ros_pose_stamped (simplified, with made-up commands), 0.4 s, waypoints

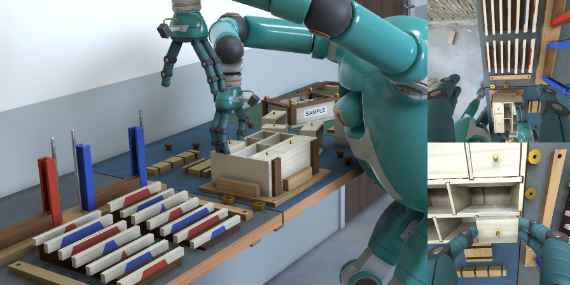R 462 -1 121, 2 0 -100, 70 72 1, 64, tips 0 -43 145, 12 39 147, -12 38 147. L 583 247 328, -1 0 -100, 63 -77 -1, 126, tips 0 75 145, 12 -74 147, -12 -74 147. Base. Camera 753 1672 598, -14 -95 -27, -99 16 -5
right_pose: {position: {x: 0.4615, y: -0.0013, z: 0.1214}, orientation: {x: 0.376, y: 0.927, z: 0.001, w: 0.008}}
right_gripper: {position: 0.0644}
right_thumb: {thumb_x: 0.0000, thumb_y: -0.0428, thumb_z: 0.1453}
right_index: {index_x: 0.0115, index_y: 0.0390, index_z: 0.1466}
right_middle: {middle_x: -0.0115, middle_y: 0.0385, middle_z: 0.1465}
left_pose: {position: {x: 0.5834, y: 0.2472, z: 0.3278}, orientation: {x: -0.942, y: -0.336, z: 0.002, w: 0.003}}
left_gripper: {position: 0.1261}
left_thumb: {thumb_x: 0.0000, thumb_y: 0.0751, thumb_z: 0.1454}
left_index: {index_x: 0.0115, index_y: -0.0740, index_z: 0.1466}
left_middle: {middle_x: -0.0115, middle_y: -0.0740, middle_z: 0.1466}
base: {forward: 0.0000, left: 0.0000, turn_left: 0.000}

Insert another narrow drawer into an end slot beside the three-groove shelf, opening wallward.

right_pose: {position: {x: 0.4618, y: -0.0012, z: 0.1265}, orientation: {x: 0.376, y: 0.927, z: 0.001, w: 0.008}}
right_gripper: {position: 0.0731}
right_thumb: {thumb_x: 0.0000, thumb_y: -0.0477, thumb_z: 0.1453}
right_index: {index_x: 0.0115, index_y: 0.0437, index_z: 0.1466}
right_middle: {middle_x: -0.0115, middle_y: 0.0435, middle_z: 0.1466}
base: {forward: -0.0001, left: 0.0001, turn_left: 0.000}
